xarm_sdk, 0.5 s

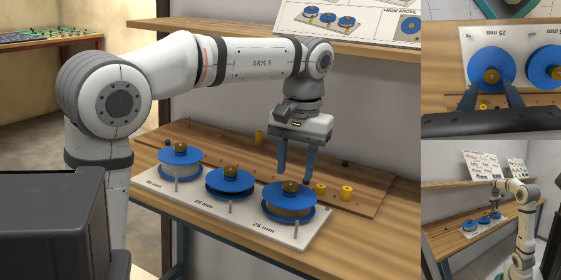R 271 -360 94, 1 -2 -100, 58 81 0, 45. Base. Camera -397 -123 438, 92 -9 -38, -9 -100 3
arm.set_servo_cartesian([271.4, -360.4, 94.0, -179.7, 1.2, 144.4])
arm.set_gripper_position(347)
base.move(0.0, 0.0, 0.0)

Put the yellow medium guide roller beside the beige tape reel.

arm.set_servo_cartesian([284.3, -401.6, 95.4, -174.7, 2.7, 193.0])
arm.set_gripper_position(324)
base.move(0.3, 0.0, 0.0)
